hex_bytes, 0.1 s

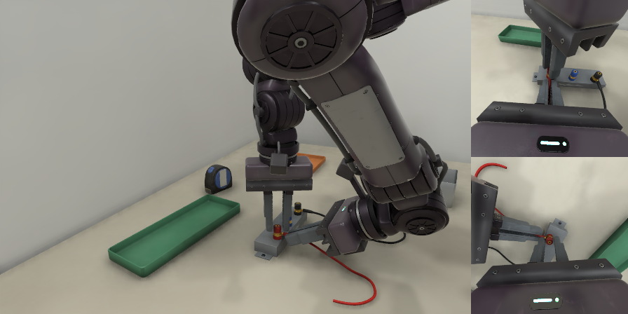R 66 305 535, 0 100 0, -100 0 2, 19. L 95 324 517, -74 50 45, 52 0 86, 5. Base. Camera 358, -1 31 95, 100 3 0

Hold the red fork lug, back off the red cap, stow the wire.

8008008007FE805A80D45800800800800800800FFE800800800
